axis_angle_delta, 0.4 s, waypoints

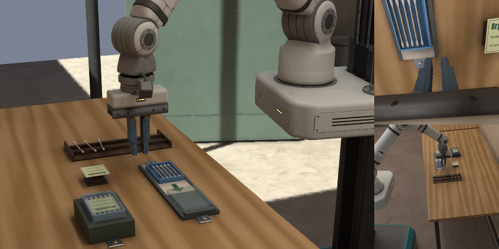R 550 333 46, -1 0 -100, 99 14 -1, 12. Camera 701 1487 487, -20 -93 -32, -98 21 0

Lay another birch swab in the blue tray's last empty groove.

position: 5.8 -10.9 -0.3; rotation: -0.03 -0.09 -1.00 2.6
